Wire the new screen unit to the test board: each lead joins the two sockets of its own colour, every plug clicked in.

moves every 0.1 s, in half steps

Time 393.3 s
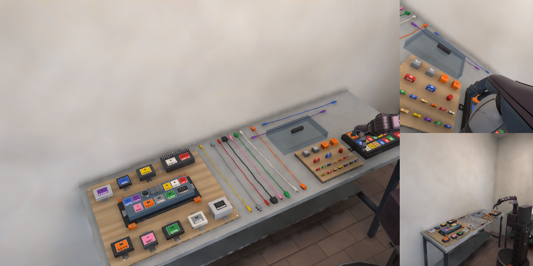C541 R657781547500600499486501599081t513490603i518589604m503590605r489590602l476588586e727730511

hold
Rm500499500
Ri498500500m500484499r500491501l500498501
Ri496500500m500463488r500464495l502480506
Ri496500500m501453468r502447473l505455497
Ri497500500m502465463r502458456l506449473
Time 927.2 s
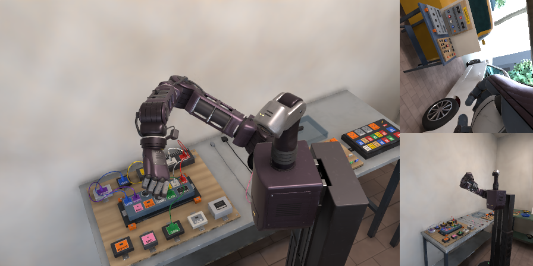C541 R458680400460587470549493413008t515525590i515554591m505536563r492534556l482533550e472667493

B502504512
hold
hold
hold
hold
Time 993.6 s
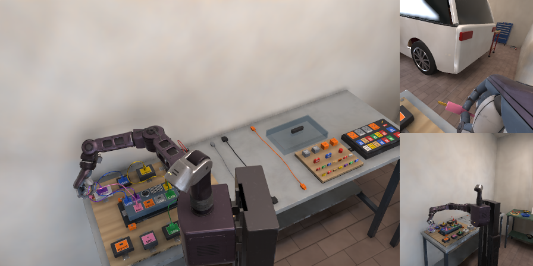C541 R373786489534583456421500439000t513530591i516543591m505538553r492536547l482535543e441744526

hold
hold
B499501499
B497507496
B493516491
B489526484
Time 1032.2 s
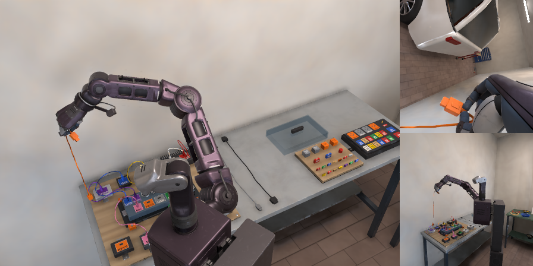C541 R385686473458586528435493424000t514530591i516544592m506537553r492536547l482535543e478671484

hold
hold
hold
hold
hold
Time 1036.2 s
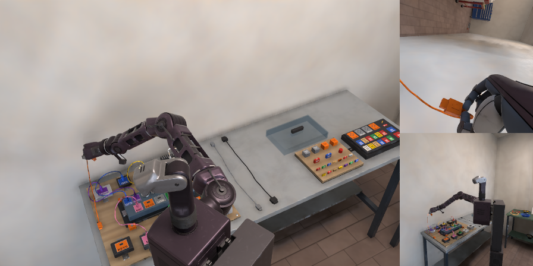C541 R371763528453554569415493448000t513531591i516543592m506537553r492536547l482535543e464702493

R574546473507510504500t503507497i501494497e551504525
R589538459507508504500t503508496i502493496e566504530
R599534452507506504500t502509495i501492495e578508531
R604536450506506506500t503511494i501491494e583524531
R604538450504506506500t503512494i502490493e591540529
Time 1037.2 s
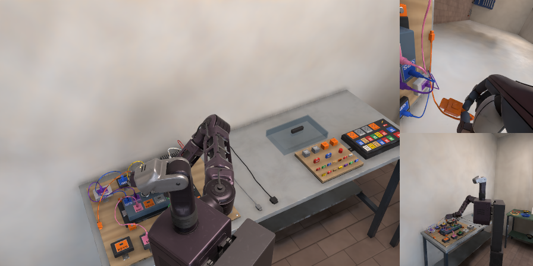C541 R418781508458542580410490458000t513531591i517543592m506537553r492536547l482535543e502718504

R553568473503502503500e572602485
R528570492t503512493i502489493e538582485
R505550497t503509495i502492495e505546491
Rt502507497i501494497
R497506497
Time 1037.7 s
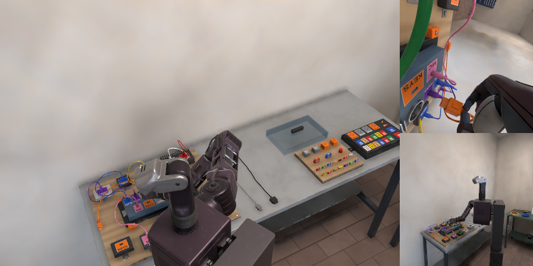C541 R425794505458541581410489458000t513531591i516543592m506537553r492536547l482535543e511734501

Ri501494496
hold
R498500499
R498502499500502500500
R497514503496506499500
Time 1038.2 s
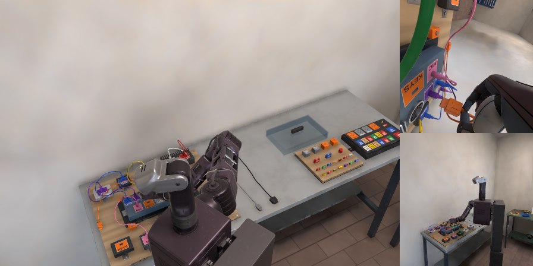C541 R425794505458541581410489458000t513530591i516543592m506537553r492536547l482535543e511734501

R496526505490510499500
R493536508485514500500
R493542510483518501500
R493538508483516501500
R496530505487512500500
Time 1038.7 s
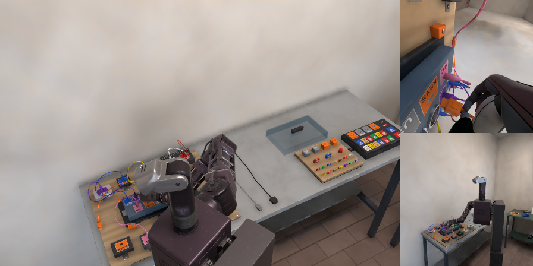C541 R424803507467550580405485471000t513530591i516543592m506537553r492536547l482535543e506739501

R497516503494506500500
hold
hold
hold
R501502496
R501506496
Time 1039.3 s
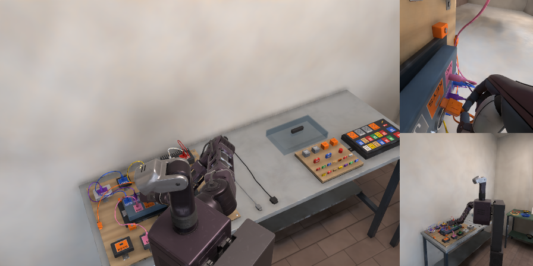C541 R424805508469552580405484474000t513530591i516543592m506537553r492536547l482535543e505740501

R501510496
R501510496
R502508494
R503506490
R504504487t503508496
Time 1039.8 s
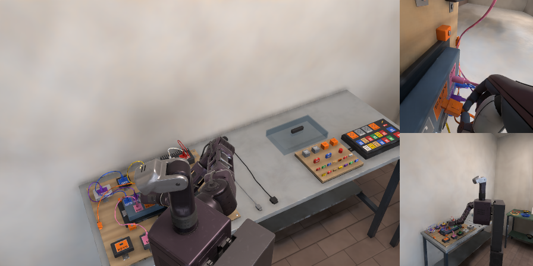C541 R424806507469552580405484474000t512530591i516544592m506537553r492536547l482535543e505741500

R505502485t503509495i502492495
R505504485t503511494i502491494
R504506487t503512494i502490493
Rt504513493i503489492
R502506494t505514492i503487491
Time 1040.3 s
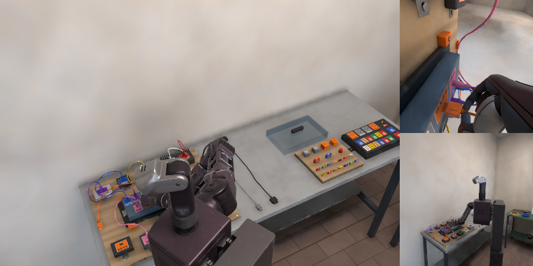C541 R425806504469552580405484474000t511531591i516544592m506537553r492536547l482535543e505741500

hold
hold
hold
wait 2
R501510498497500501500
R503516499
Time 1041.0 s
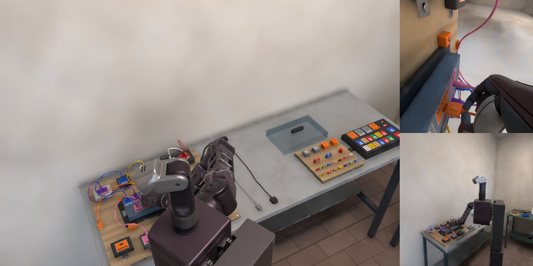C541 R425807504469552579405483474000t511531591i516544592m506537553r492536547l482535543e505742500

R503520499497500501500
R502524501
R500520500
hold
hold
R501508498t505513493i503488492
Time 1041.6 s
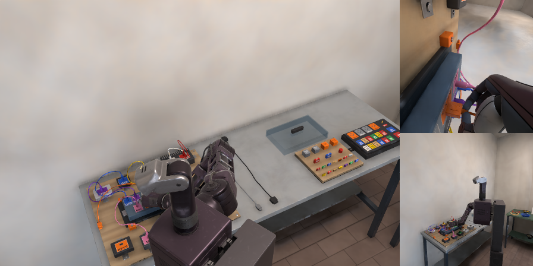C541 R425808504468552579405482474000t511531591i516544592m506537553r492536547l482535543e505743500

R501502498t504508495i501494495m500500502r500499501l500500502
R501500498t504500498i500503498m500499503r500499503l500499503
Rt503496500i499508500m500500506r500498507l500499505
Rt503496500i499508500m500500505r500499507l500499503
Rt502496501i499506501
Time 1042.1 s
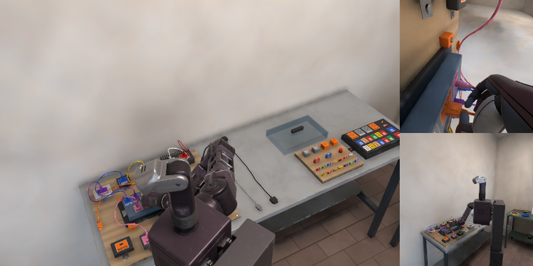C541 R425808504469553579405483474004t514528590i515552591m506537559r492534554l482534547e505742500

R498502499t502496500i500502500m499500504r500500502l501499503
hold
Rt502497501m500500502
R503498490
R510488474
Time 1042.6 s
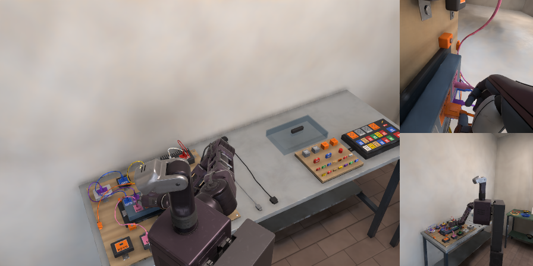C541 R426808503469553579405483474007t515525590i515553591m505537562r492534555l482533550e505742500

R515476465
R514462464t500501500
R508444475t499502500
R504424487
R499418496t499501500e524452510
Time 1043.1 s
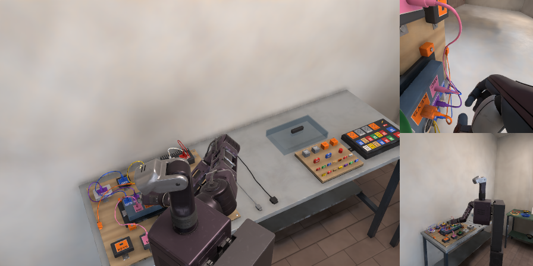C541 R428795497469553579405483474006t515526591i515553591m505537562r492534555l482533550e510738501

R499424497
R498448499
R498476499
hold
hold
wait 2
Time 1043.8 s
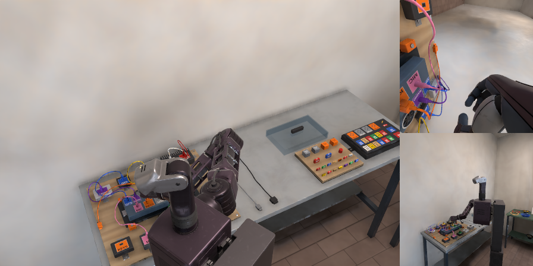C541 R428786497469553579405483474006t515526591i515553591m505537562r492534555l482533550e512732502

B500497503
B501489514
B502477528
R501502503 B504466542
B505457554
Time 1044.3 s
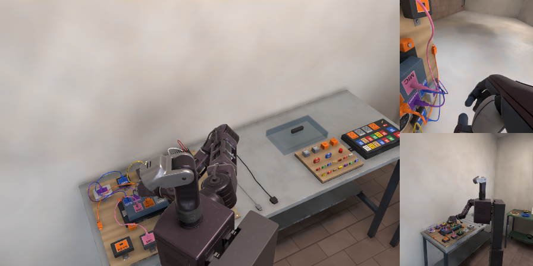C541 R425785499464553577407483469006t515526591i515553591m505537562r492534555l482533550e508732511

B506451562
B507448565
B507446567
B507449564
B506454558
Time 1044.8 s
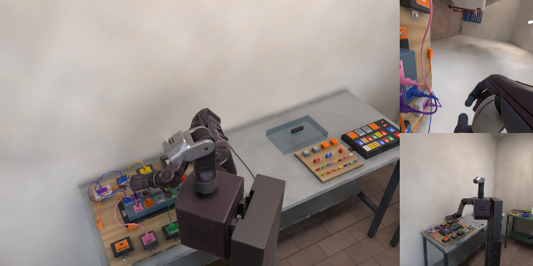C541 R412786506446553565418483446006t515526591i515553591m505537562r492534555l482533550e491732536

B505463547
B503472536
B501484521
hold
hold
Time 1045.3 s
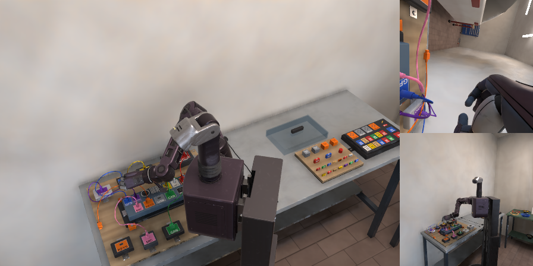C541 R406786508438553559425483437006t515526591i515553591m505537562r492534555l482533550e481732547

hold
hold
hold
R499500497
R494500494496498501500
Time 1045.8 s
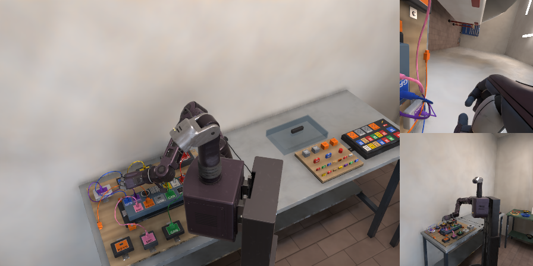C541 R406786507439553559424483437006t515526591i515553591m505537562r492534555l482533550e481732546

R481502488487494502500
R466504481476490503500
R452506472465486504500
R442506465456484500500e475500492
R438506459449480496500e470498490
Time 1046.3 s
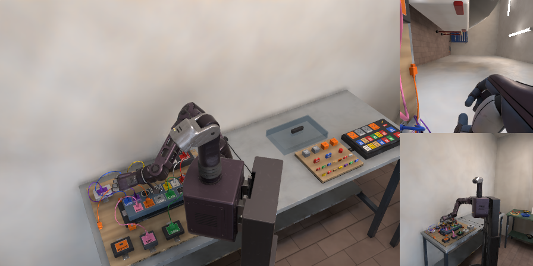C541 R397787502433563540430467436006t515526591i515553591m505537562r492534555l482533550e478732545

R434504458442478490500e468496490
R436504458437476480500e464500486
R443502463436478469500e464498486
R451502469438480459500e466494487
R461500479443484450500
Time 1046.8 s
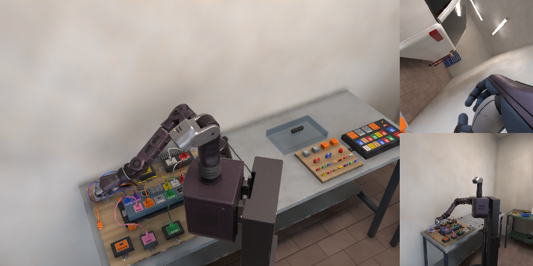C541 R383788491445583491432449446006t515526591i515553591m505537562r492534555l482533550e469732542

R472500489448490441500
R482496498453498437500e466498483
R488492505460504435500e468494483
R494494513469508433500e471494484
R500492515475510440500e473494485
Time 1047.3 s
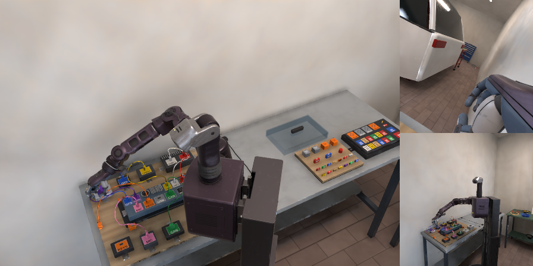C541 R379787491491590457412473462006t515526591i515553591m505537562r492534555l482533550e461731538

R501490515481512448500e479496487
R505492512486512458500e484494491
R506496508491510470500e487498494
R503496505495506482500e493500496
hold
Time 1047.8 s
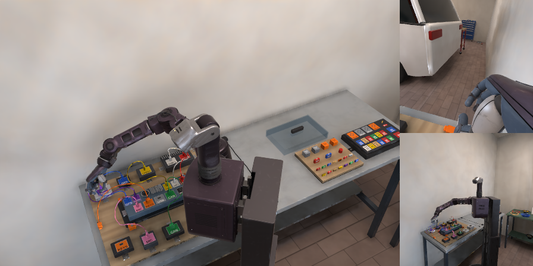C541 R381785493515583446404499471006t515526591i515553591m505537562r492534555l482533550e458730536

hold
hold
R500504500t500498500i500501500
R495524509
R491548516
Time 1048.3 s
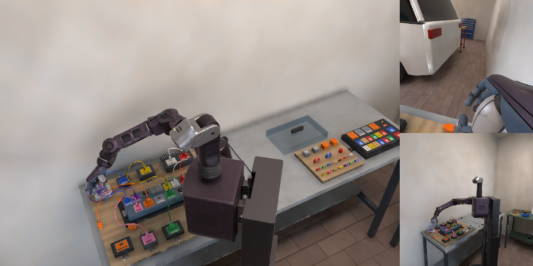C541 R380788495516583446404500471008t515525591i515554591m505537562r492534555l482533550e457731536

R489574520
R492590518
R494600511
R499598504e480558458
R501586498
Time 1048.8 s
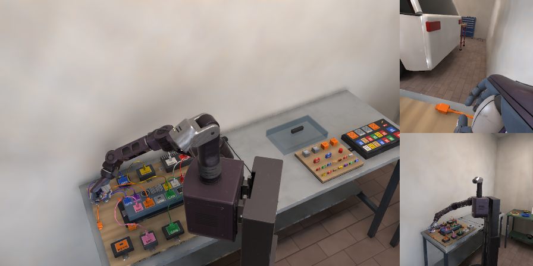C541 R379810498516583446404500471008t515525591i515554591m505537562r492534555l482533550e453745528

R501566498
R501538498
R500516500
R501502498
hold
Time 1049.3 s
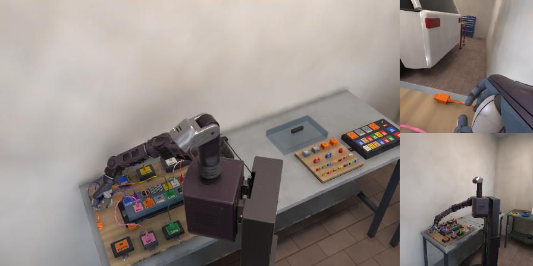C541 R379816498516583446404500471008t515525591i515554591m505537562r492534555l482533550e451751522

hold
R501472498
R501444498
R500422500
R501414498
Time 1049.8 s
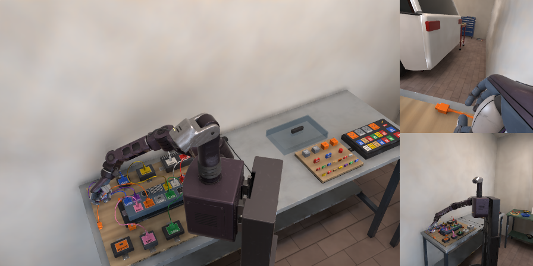C541 R379806498516583447404500471008t515525591i515554591m505537562r492534555l482533550e454745528

R501410498e512438535
R501410498
R501420498
R501436498
R501462498
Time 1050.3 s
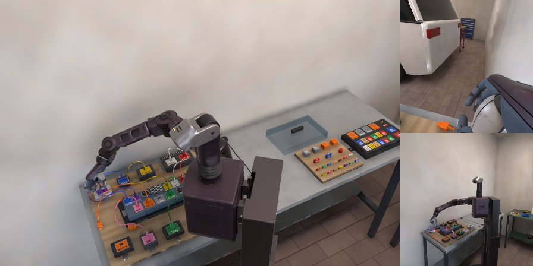C541 R379787498516583447404500471008t515525591i515554591m505537562r492534555l482533550e456733535

R501484498
hold
R501500498
hold
B500501504
B501503516
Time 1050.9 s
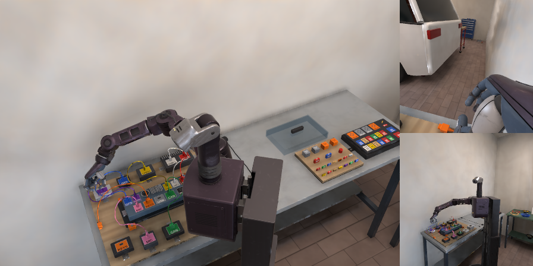C541 R378785497516583447404500471008t515525591i515554591m505537562r492534555l482533550e456732535

B503506533
B505509549
B505512560
B505513566
B505512566
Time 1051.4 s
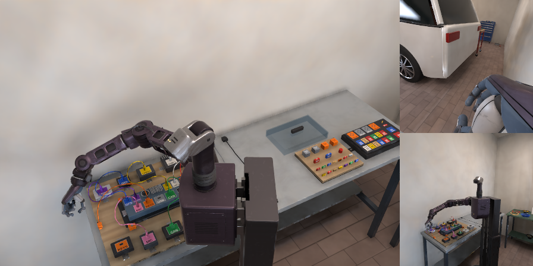C541 R363785464527583451412500452008t515525591i515554591m505537562r492534555l482533550e434732519

B505511561
B505509550
B504507536
B502504519
hold
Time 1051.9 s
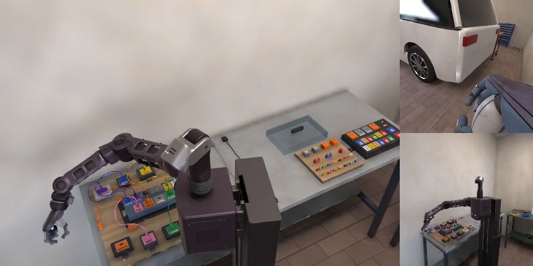C541 R357786440534583455420500440008t515525591i515554591m505537562r492534555l482533550e417732502

hold
hold
hold
hold
hold
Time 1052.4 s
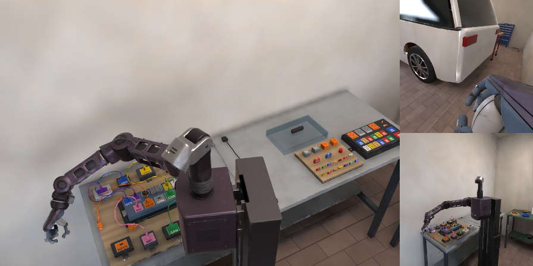C541 R357785441533583455420500440008t515525591i515554591m505537562r492534555l482533550e418732502

R503502503
R509516524500504500500
R515532551500508500500
R524548577500512500500
R527556593500514500500
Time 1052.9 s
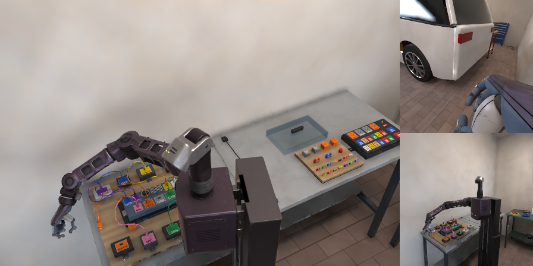C541 R360792452531583453417500445008t515525591i515554591m505537562r492534555l482533550e422734507

R529560598500514500500
R529560598500514500500e545522538
R529560598500514500500
R529560598500514500500
R528558595500514500500
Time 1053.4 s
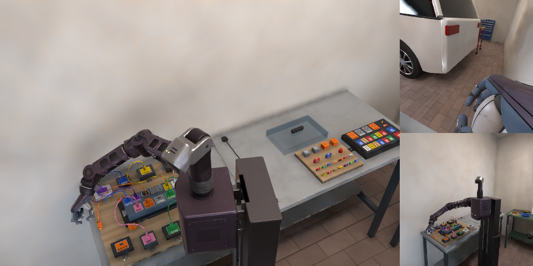C541 R367807476525583450411500455008t515525591i515554591m505537562r492534555l482533550e433741516

R529558593502514501500e538540512
R525550579502512501500e532540506
R521540566501510498500e525536500
R511524537
R505510512
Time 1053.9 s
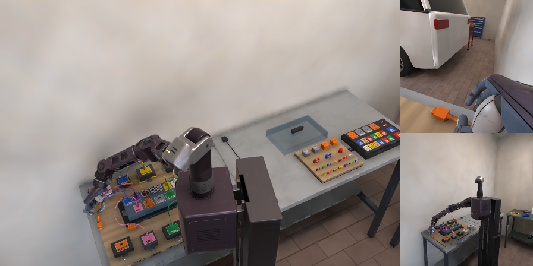C541 R372816492521583448407500462008t515525591i515554591m505537562r492534555l482533550e440749518

hold
hold
hold
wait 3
R504516487
R507532477
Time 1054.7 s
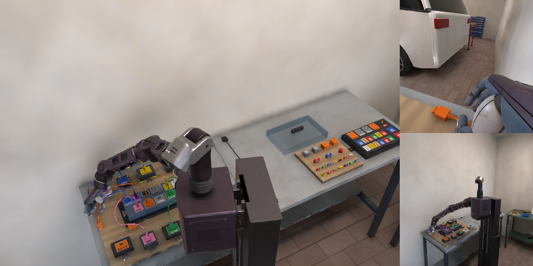C541 R372818491521583448407500462008t515525591i515554591m505537562r492534555l482533550e440749517

R509540471
R510534476
R508528482
R507522485
hold
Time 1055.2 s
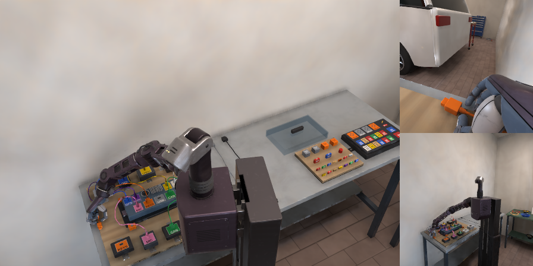C541 R374825486521583448407500462008t515525591i515554591m505537562r492534555l482533550e440754515

hold
hold
R501502496
R502500494
hold
hold
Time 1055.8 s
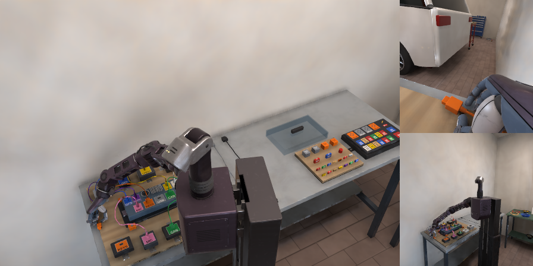C541 R374825486521583448407500462008t515525590i515554591m505537562r492534555l482533550e440754515

hold
Rt500505500i500495500
hold
Ri500495500
Ri501495500
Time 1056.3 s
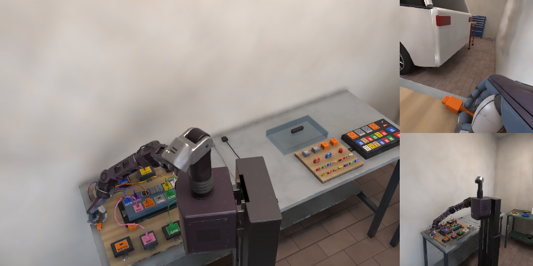C541 R374825486521583448407500462002t515529591i515549592m505537562r492534555l482533550e440754515

Rt500502500i501495500
Rt500502500i501495500
Rt500500499i500499499
Rt501505497i501494496m500500499r500500499l500500499
Rt501510495i502490494m500500497r500500497l500500498
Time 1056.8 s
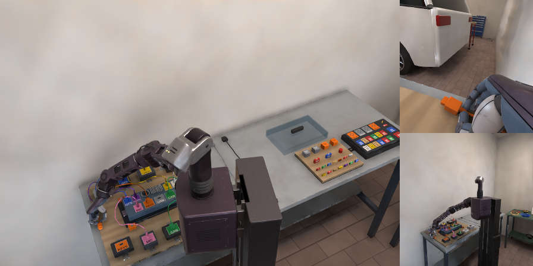C541 R374825486521583448407500462000t515530590i516545592m505537562r492534555l482533550e440754515

Rt501512494i502488493
Rm500500497l501500498
Rm500500497r500500498l501500498
Rt501508496i501493496r500500498
Rt501506497i501495497m500500497r500500498l500500498
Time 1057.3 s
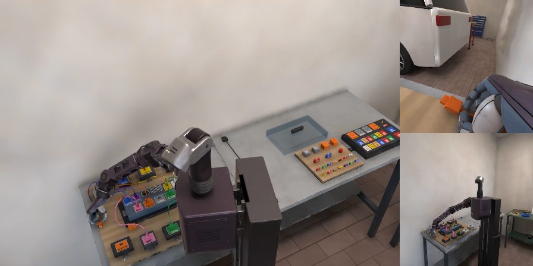C541 R374825486521583448407500462000t515531590i516544591m506537557r492534551l483533547e440754515

Rr500500498l500500498
Rm500500498r500500498
Rm500500498r500500498l500501498
R501490498
R501466498
